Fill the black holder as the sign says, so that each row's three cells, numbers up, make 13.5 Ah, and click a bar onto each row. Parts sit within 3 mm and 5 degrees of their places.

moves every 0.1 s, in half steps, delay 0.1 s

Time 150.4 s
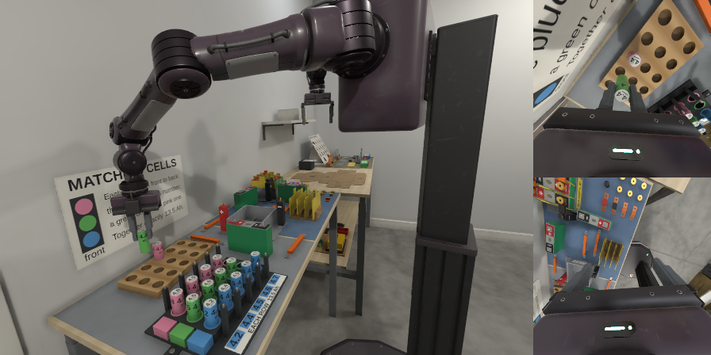C513 R558504527500600500600500498110e632428524 L411574404499600500597501524025e467471363

L578484494500560500500e508472450
L584490494500560500500
L594496491500562500500
L600498491500562498500
L604498493500562498500
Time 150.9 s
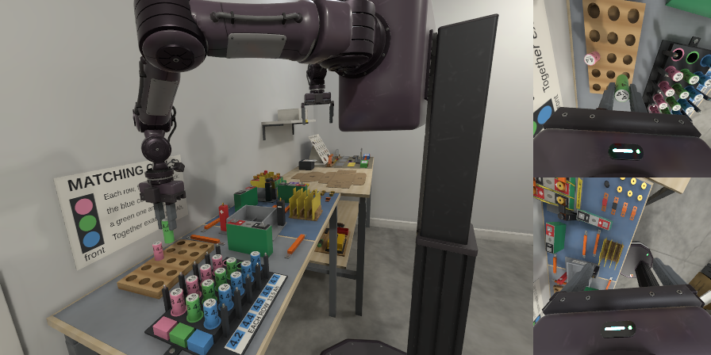C513 R558504527500600500600500498110e632428524 L433567402499600500592501462025e470464346

L604498493500562500500
L602498491500562500500
L596498491500562498500
L580500494500562498500e504494490
L566504496500558498500
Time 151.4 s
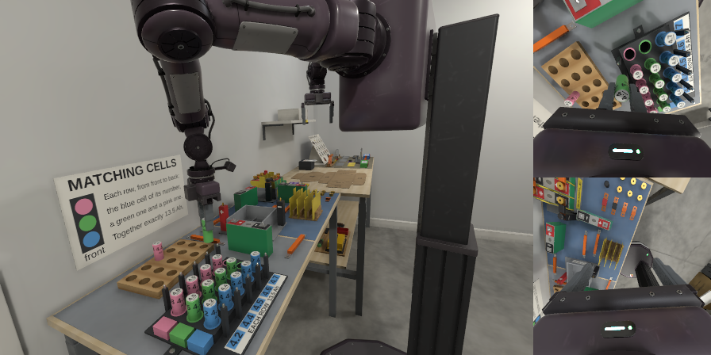C513 R558504527500600500600500498110e632428524 L460567400500600500554500416025e475464335

L566506496500546500500
L570514494500532500500
L556532494500518500500
L534546496
L514548498
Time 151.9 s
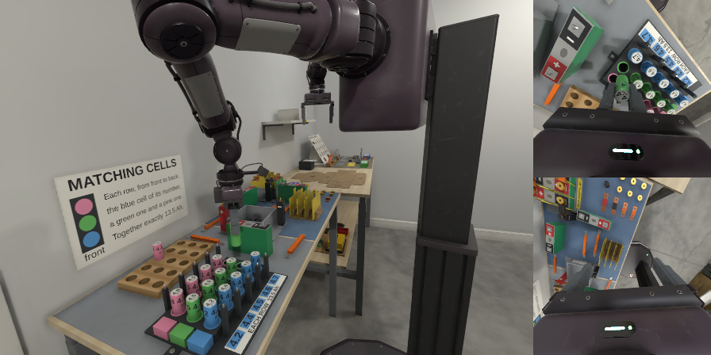C513 R558504527500600500600500498110e632428524 L478571399500600500519500402025e476465334

L504542498
L500522498
L502506498
hold
hold
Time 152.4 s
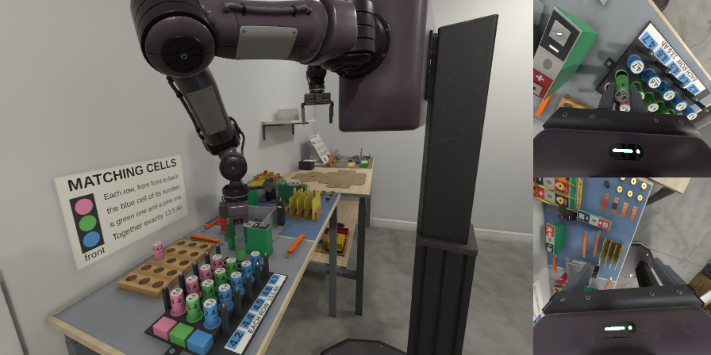C513 R558504528500600500600499498110e632428524 L479580398500600500519500402025e474468337

L502496500
hold
L500506500
L500520500
L500530500
